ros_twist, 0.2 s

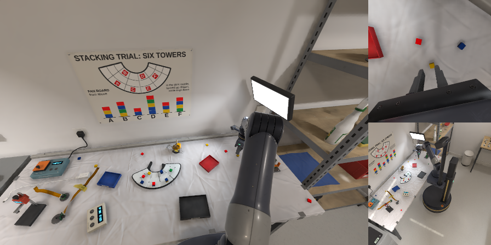R 579 -289 54, 1 1 -100, 69 -72 0, 28. Base. Head -8 38. Camera 27 140 758, 78 -11 -62, -14 -99 0

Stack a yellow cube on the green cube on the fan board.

twist: {linear: {x: 0.001, y: -0.033, z: -0.005}, angular: {x: 0.00, y: 0.00, z: 0.00}}
gripper: {position: 0.028}
cmd_vel: {linear: {x: 0.000, y: 0.000}, angular: {z: 0.00}}
head: {pan: 0.00, tilt: 0.00}
